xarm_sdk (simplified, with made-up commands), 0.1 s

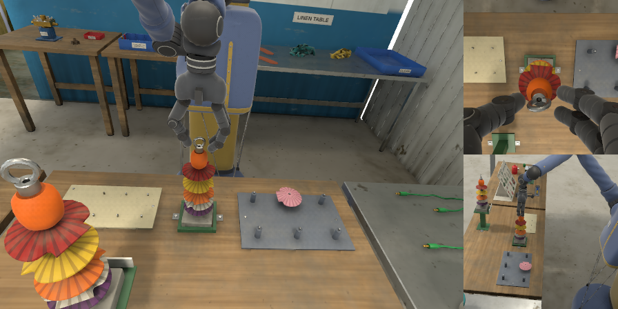R 826 -41 293, 0 0 -100, 5 100 0, 39, tips 0 -32 177, 15 30 178, -15 30 178. Base. Camera 1361 -14 655, -80 8 -60, 4 100 9
arm.set_servo_cartesian([826.0, -40.7, 292.5, 179.8, -0.1, 176.9])
arm.set_gripper_position(220)
arm.move_thumb(0.0, -32.1, 176.7)
arm.move_index(15.2, 30.1, 178.2)
arm.move_middle(-15.2, 29.5, 178.1)
base.move(0.0, 0.0, 0.0)

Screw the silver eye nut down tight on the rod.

arm.set_servo_cartesian([825.9, -41.6, 292.1, 179.8, 0.1, 201.6])
arm.set_gripper_position(217)
arm.move_thumb(0.0, -31.2, 176.8)
arm.move_index(15.2, 29.9, 178.3)
arm.move_middle(-15.2, 30.4, 177.9)
base.move(0.0, -0.1, 0.0)
